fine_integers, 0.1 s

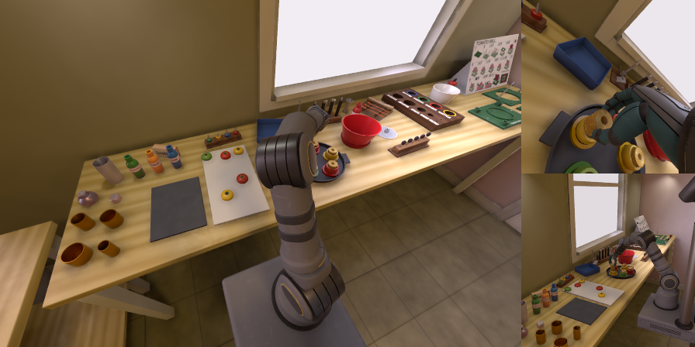R 517 -237 97, 0 0 -100, 90 -44 0, 31, tips 12 17 104, 20 60 105, 5 60 106. Base. Camera 12 130 613, 61 -24 -76, -36 -93 0
51703,-23650,9716,-26607,-16629,6,3064,1199,1683,10449,1971,6016,10527,497,5997,10557,0,0,0

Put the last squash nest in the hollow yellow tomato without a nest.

51780,-25194,8973,-26889,-16189,5,1597,1212,2778,10254,1912,5489,10425,488,5368,10356,5,-4,-1
